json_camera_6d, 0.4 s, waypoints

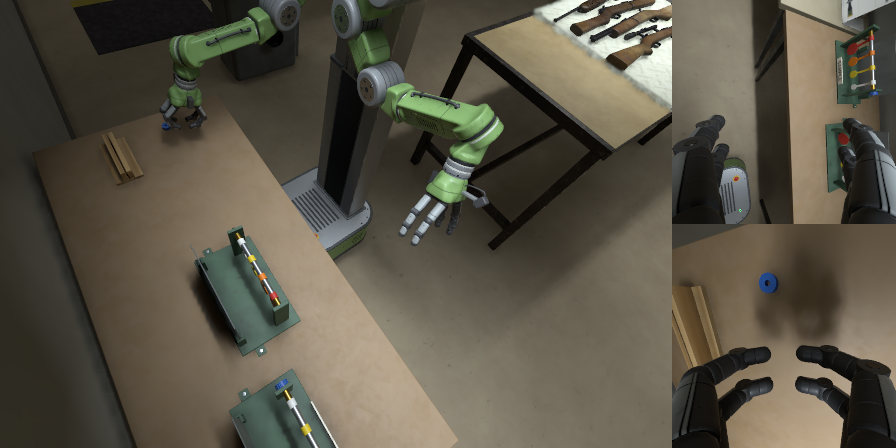R -500 -322 1135, -37 61 70, 77 -22 60, 24, tips 18 -20 131, 18 20 131, -18 19 131, -18 -20 131. L 217 16 822, -27 84 48, -73 14 -67, 126, tips 18 74 147, 18 -74 147, -18 -74 147, -18 74 147. Base. Camera 948, 12 -50 -86
{"right": {"position": [-0.500, -0.322, 1.135], "rotation": [-0.520, -0.761, 0.387, 0.771, -0.223, 0.596], "gripper": 0.024, "thumb": [0.018, -0.020, 0.131], "index": [0.018, 0.020, 0.131], "middle": [-0.018, 0.019, 0.131], "ring": [-0.018, -0.020, 0.131]}, "left": {"position": [0.217, 0.016, 0.822], "rotation": [0.624, 0.531, -0.573, -0.732, 0.141, -0.666], "gripper": 0.126, "thumb": [0.018, 0.074, 0.147], "index": [0.018, -0.074, 0.147], "middle": [-0.018, -0.074, 0.147], "ring": [-0.018, 0.074, 0.147]}, "base": [0.000, 0.000, 0.000]}

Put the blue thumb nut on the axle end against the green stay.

{"right": {"position": [-0.584, -0.356, 1.179], "rotation": [-0.109, -0.859, 0.500, 0.983, -0.020, 0.180], "gripper": 0.024, "thumb": [0.018, -0.020, 0.131], "index": [0.018, 0.021, 0.131], "middle": [-0.018, 0.020, 0.131], "ring": [-0.018, -0.020, 0.131]}, "left": {"position": [0.217, 0.016, 0.822], "rotation": [0.624, 0.531, -0.573, -0.732, 0.141, -0.666], "gripper": 0.126, "thumb": [0.018, 0.074, 0.147], "index": [0.018, -0.074, 0.147], "middle": [-0.018, -0.074, 0.147], "ring": [-0.018, 0.074, 0.147]}, "base": [0.000, 0.000, 0.000]}
